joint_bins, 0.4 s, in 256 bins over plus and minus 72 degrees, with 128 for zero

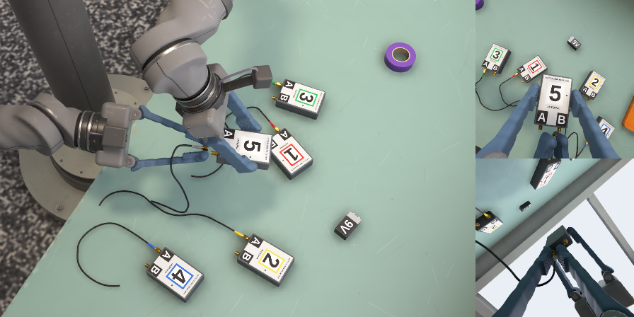R joints 14 34 -35 115 -161 22 -143, 583 -61 169, 77 63 -9, -51 70 50, 7. L joints 88 2 -93 72 104 -116 -32, 632 -9 174, 33 27 -91, 63 -77 0, 53. Camera 952 -343 1081, -31 31 -90, 69 72 1

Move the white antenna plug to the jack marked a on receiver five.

125 124 129 131 122 132 127 0 128 128 128 128 128 128 128 90
